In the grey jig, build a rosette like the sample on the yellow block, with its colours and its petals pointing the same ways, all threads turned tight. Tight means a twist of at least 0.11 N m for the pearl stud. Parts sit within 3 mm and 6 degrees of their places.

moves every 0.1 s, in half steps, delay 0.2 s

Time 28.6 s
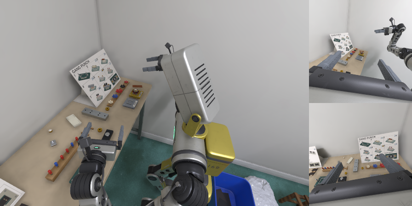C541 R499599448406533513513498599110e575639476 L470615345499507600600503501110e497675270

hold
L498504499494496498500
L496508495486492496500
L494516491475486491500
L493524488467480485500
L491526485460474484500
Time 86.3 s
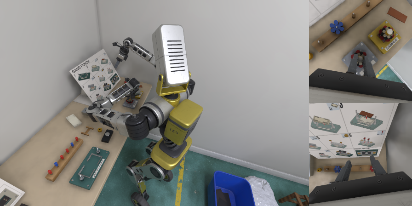C541 R442648526458591503507500600056e529626506 L477685470485591539593500537018e441650394

hold
hold
L500500500500500500512
hold
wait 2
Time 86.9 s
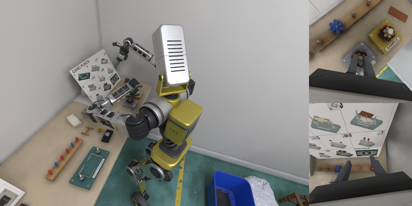C541 R442648526458591503507500600056e529626506 L476685470485591539593500537026e441651394

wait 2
L500500500488502497500
L500502500474502492500
L501500498469502489500
L502500497470502487500
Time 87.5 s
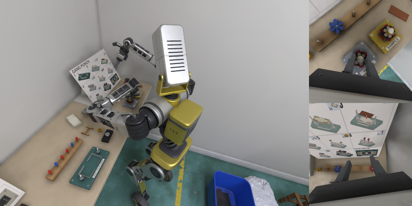C541 R442648525458591503507500600056e529626506 L476686470486592535593500537030e442650395

R500500500 L501500496470504487500
L501502496471504490500e515476529
L501500498477502492500
L501500498483500493500e508478517
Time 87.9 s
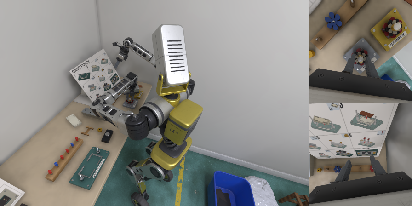C541 R442648526458591503507500600056e529626506 L477686469495599513594500535030e445647401

L501500498491500496500
L500500500
hold
hold
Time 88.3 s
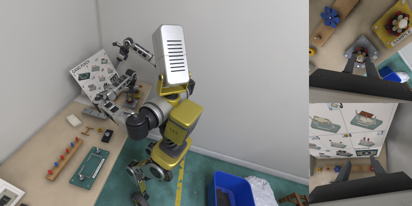C541 R442648526458591503507500600056e529626506 L477686469500600500594500534030e447642405

hold
L500500500500500500496
hold
L499500502500500500485
hold
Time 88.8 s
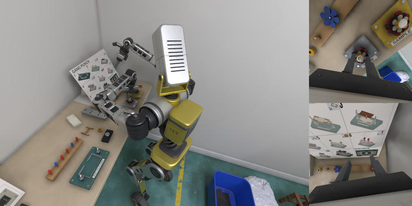C541 R442648526458591503507500600056e529626506 L477686469500600500594500534027e447642405

hold
hold
L500500500500500500492
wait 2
L500500500500542500500
L500500500500584500500
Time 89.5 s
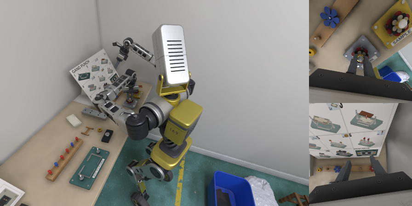C541 R442648526458591503507500600056e529626506 L477686469500600500594500534018e447642405

L500500500500598500500
L500500500500598500500
L500500500500600500500
L500500500500600500500
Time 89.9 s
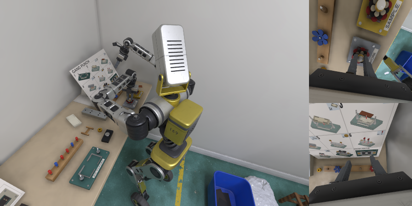C541 R442648526458591503507500600056e529626506 L477686469500600500597500476018e446640405

L500500500500600500500
L500500500500598500500
L500500500499598502500e500498500
L500500500499600502500
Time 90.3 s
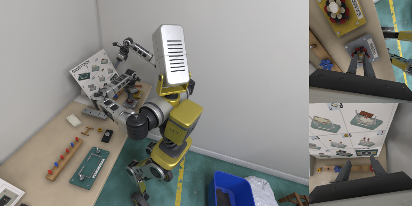C541 R442648526458591503507500600056e529626506 L477686469500600500555500416018e445637405

L500500500500600500500
L498500499500600500500
L498500499500600500500
L499500502499598502500
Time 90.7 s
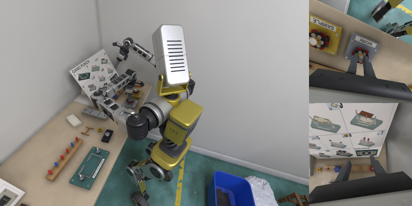C541 R442648526458591503507500600056e529626506 L477686469500600500473500404018e445635404

L499500502499598502500
L500500500500600500500
L498500499500600500500
L500500500499596502500
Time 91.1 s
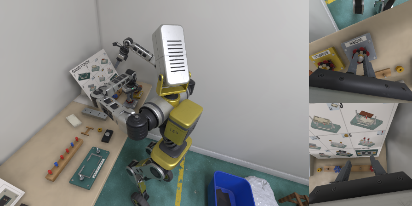C541 R442648526458591503507500600056e529626506 L477686469500600500420500440018e445634405

L500500500499580502500
L500500500500560500500
L500500500500534500500
hold
